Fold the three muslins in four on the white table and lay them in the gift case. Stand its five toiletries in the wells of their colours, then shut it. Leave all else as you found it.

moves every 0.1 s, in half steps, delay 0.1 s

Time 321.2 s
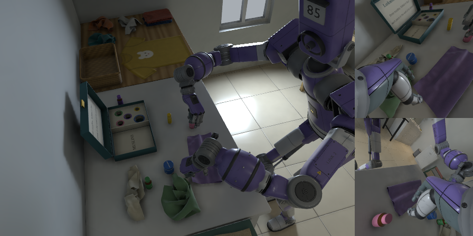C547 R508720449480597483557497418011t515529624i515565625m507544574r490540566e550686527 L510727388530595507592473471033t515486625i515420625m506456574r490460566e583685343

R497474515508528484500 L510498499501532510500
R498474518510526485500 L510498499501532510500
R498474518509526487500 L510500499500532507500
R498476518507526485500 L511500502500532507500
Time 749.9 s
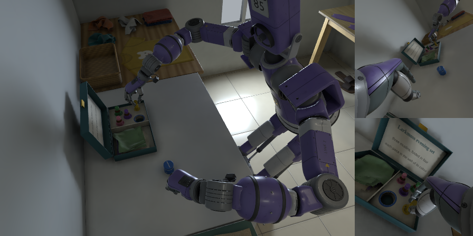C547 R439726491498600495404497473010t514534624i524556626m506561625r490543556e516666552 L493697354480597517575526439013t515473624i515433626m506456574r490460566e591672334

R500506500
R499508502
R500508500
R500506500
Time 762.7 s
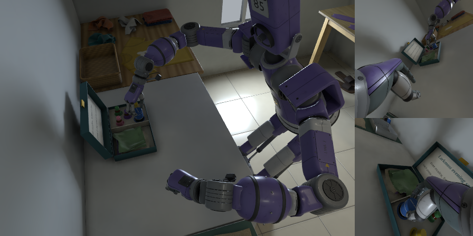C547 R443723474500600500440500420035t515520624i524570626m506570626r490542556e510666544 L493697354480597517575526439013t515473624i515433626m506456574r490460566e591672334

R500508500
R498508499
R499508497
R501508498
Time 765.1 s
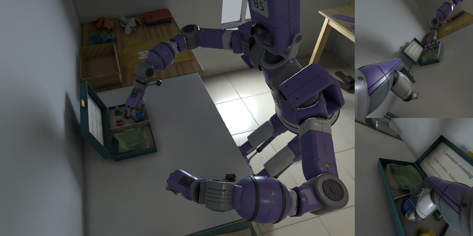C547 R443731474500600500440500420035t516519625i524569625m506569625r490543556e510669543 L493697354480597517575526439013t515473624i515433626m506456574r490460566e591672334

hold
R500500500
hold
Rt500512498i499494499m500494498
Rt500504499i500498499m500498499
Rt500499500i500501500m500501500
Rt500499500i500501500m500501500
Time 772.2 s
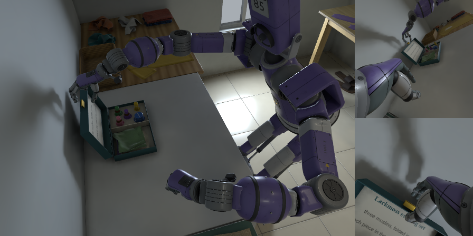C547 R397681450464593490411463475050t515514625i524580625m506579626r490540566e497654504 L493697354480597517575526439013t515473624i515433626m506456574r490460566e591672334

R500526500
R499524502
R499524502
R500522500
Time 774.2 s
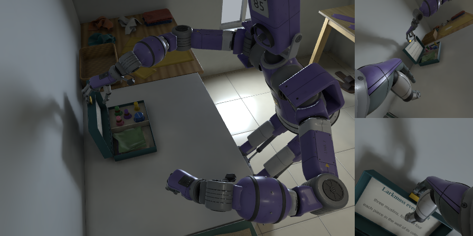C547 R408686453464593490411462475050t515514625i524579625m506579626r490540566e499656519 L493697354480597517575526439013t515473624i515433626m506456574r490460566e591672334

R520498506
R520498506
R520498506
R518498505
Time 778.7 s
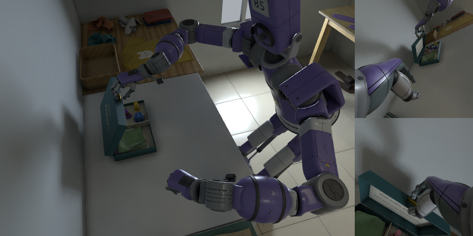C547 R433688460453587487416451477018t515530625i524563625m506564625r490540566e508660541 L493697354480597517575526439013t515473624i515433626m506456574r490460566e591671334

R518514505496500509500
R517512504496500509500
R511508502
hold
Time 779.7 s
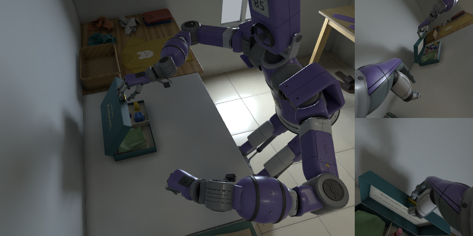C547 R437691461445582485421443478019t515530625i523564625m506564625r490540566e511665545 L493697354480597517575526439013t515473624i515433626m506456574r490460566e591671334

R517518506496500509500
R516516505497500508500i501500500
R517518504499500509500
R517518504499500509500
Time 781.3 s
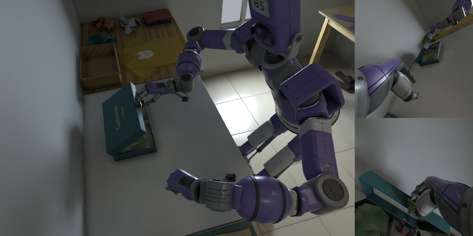C547 R452704465427565480437424483018t515530625i524563626m506564625r490540566e519677552 L493697354480597517575526439013t515473624i515433626m506456574r490460566e591671334

R509520504500500504500e503506499
R509522504i500502500
R509522504499500502500i500503500
R508522503499500502500
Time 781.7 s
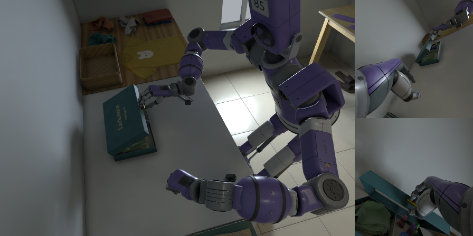C547 R454708466425563479440422483018t515530625i524563625m506564625r490540566e520679552 L493697354480597517575526439013t515473624i515433626m506456574r490460566e591671334

R508520503501502503500
R508520503
R508522503500500500500i501502501
R508522503
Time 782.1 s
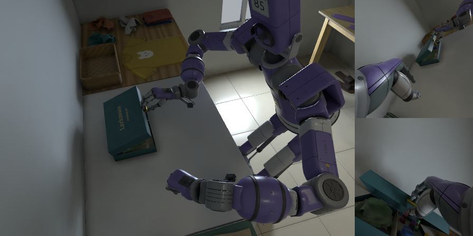C547 R457712466424562479441421483019t515530625i523564625m506564625r490540566e521682552 L493697354480597517575526439013t515473624i515433626m506456574r490460566e591671334

R508522503
R506522502
R506520502499500497500
R506520502
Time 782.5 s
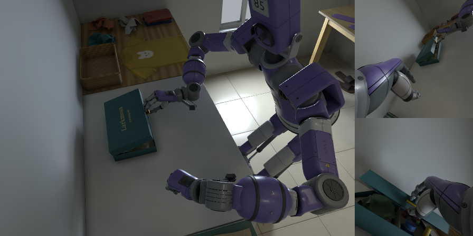C547 R459717467424561479441421483018t515530625i524563625m506564625r490540566e522684553 L493697354480597517575526439013t515473624i515433626m506456574r490460566e591671334

R504520500501500498500i500504501
R502512501501500498500
hold
hold
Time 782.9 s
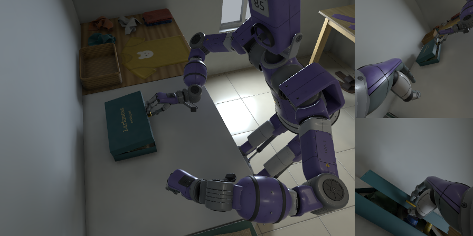C547 R460721467425563479440422483018t515530625i524563625m506564625r490540566e523685553 L493697354480597517575526439013t515473624i515433626m506456574r490460566e591671334

R500506500
R502512501501500498500e495496497
R502514501500500496500e496498495
R500512500
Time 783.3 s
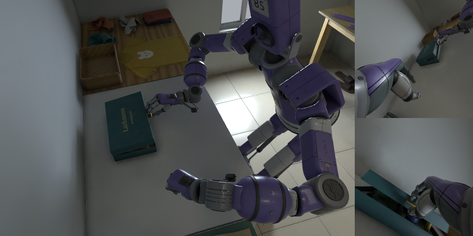C547 R461722468426564479439423483019t515530625i524564625m506564625r490540566e523685552 L493697354480597517575526439013t515473624i515433626m506456574r490460566e591671334

R502512501501500498500i501503500
R502512501501500498500
R500514500502500497500
R502514501
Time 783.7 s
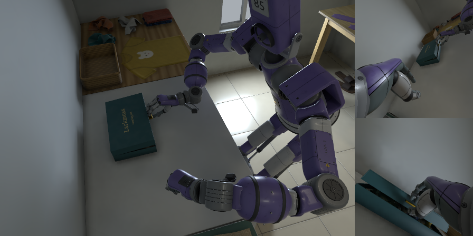C547 R461725468427565480437424482019t515530625i524564625m506563625r490540566e523686552 L493697354480597517575526439013t515473624i515433626m506456574r490460566e591671334

R502514501499500497500
R500514500499500497500
R500512500502500497500i500502501
R500512500
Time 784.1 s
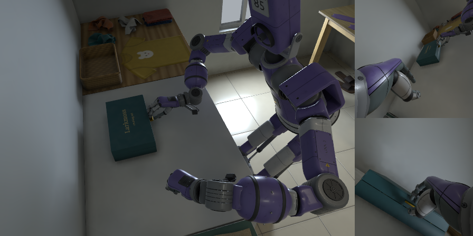C547 R462728468428567480436425482018t515530625i524564625m506563625r490540566e523687552 L493697354480597517575526439013t515473624i515433626m506456574r490460566e591671334

R500514500499500497500m500501501
R500514500499500497500
R500512500i500501501m500501501
hold
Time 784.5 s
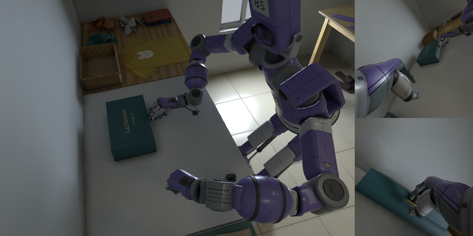C547 R462730468429567480435426482020t515530625i524566626m506565625r490540566e524687552 L494697354480597517575526439013t515473624i515433626m506456574r490460566e591671334

Ri500498500
Ri500498499
hold
Rm500498500
hold
Ri499498500
R498506499
R500496500m500497501
R504484500500500496500i500498499
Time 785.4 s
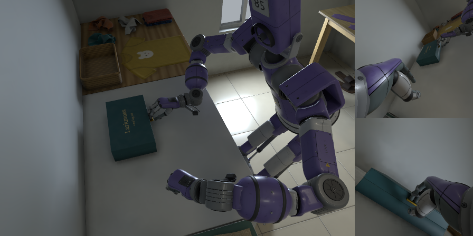C547 R462729468429567480435426482019t515530625i523564626m506565625r490540566e524688552 L493697354480597517575526439013t515473624i515433626m506456574r490460566e591671334

R508476503m500498500
R514474504502500497500i500501500m500501499e499482509
R518476505e501482510
R523478505501500498500
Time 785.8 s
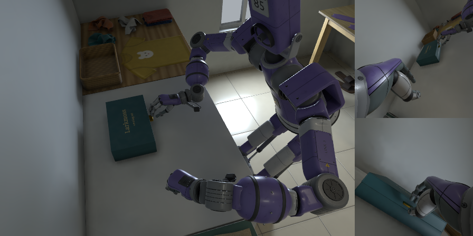C547 R465725469430569481433428481018t515530625i523563625m506563625r490540566e524685554 L493697354480597517575526439013t515473624i515433626m506456574r490460566e591671334

R526480507499500497500
R528484508500500496500
R518492505
hold
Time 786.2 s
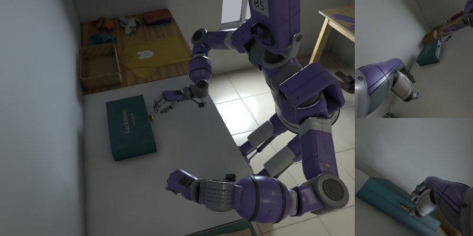C547 R471721470432571481432429481019t515530625i523563625m506564625r490540566e526682556 L493697354480597517575526439013t515473624i515433626m506456574r490460566e591671334

R500500500
hold
R501496503t500497500i500502500m500502500 Lt500502500i500498500
R501484513502496497500t500492500i500508500m500508500 Lt500507500i500493500
R504470524503492492500t501487500i500513500m500513500 Lt500513500i500487500
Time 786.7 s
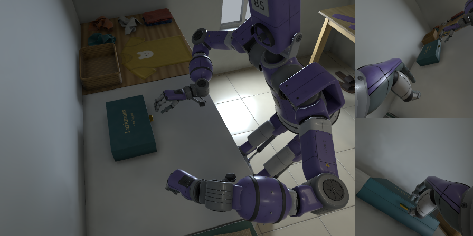C547 R471720471433571481431430481022t514529625i523565625m506565625r490540566e526682557 L493697354480597517575526439015t515474624i515432626m506456574r490460566e591671334

R507462530505492489500t501484500i500516500m500516500 Lt500516500i499484500
R508460532505492489500t500483500i500517500m500517500 Lt500517500i499483500
R508462529504490491500t500482500i500517500m500517500 Lt500517500i500483500
R506462528504490491500t500482500i500515500m500517500 Lt500516500i500486500
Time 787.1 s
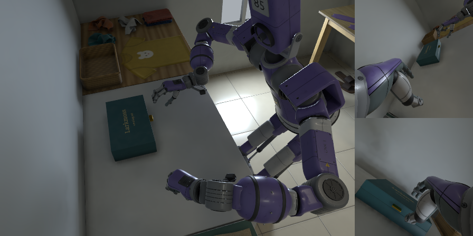C547 R472712477439577479428436474062t515509625i523585626m506585625r490540566e532673565 L493697354480597517575526439045t515494625i515412626m506456574r490460566e591671334

R507462530503490488500t500483499i500514500m500517500 Lt500516498i500486498
R507462530503492488500t500488498i500510499m500512500
R507462530505492489500i500507498 Li501495499
R507462530505490489500
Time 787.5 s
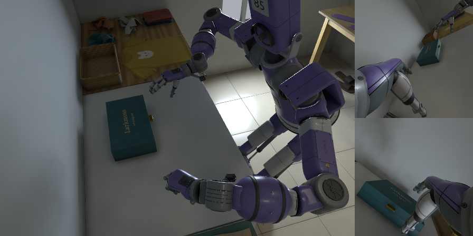C547 R474704484447582478425443467096t515489623i523602626m507605626r490540566e541663572 L493697354480597517575526439070t515511623i515396624m506456574r490460566e591671334

R507462530505490489500m500501500
R506464528504492491500
R504478517
R501492506499498497500
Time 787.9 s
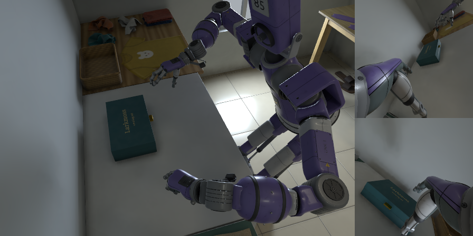C547 R476696490455586477423450460096t515488623i523601626m507606626r490540566e550657577 L493697354480597517575526439072t515512623i516394624m506456574r490460566e591671334

hold
hold
hold
hold
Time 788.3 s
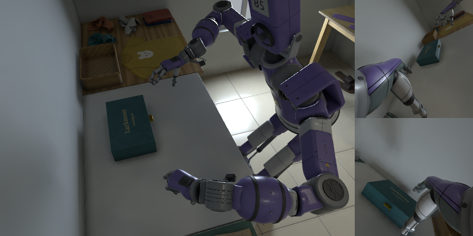C547 R476696490456587477423450460096t515488623i523601626m507606626r490540566e552656577 L493697354480597517575526439072t515512623i516394624m506456574r490460566e591671334

hold
hold
hold
hold
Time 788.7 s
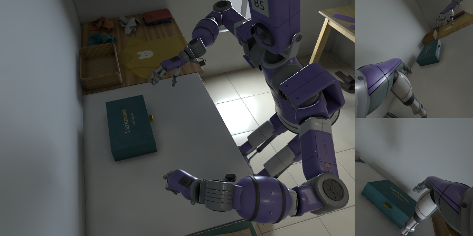C547 R476696490456587477423450460096t515488623i523601626m507606626r490540566e552656577 L493697354480597517575526439072t515512623i516394624m506456574r490460566e591671334

hold
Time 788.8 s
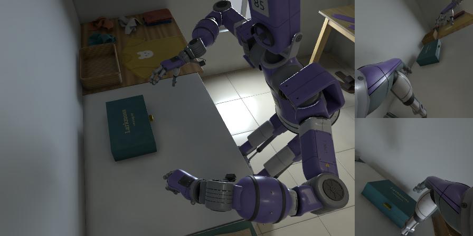C547 R476696490456587477423450460096t515488623i523601626m507606626r490540566e552656577 L493697354480597517575526439072t515512623i516394624m506456574r490460566e591671334

hold
hold
hold
hold
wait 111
done
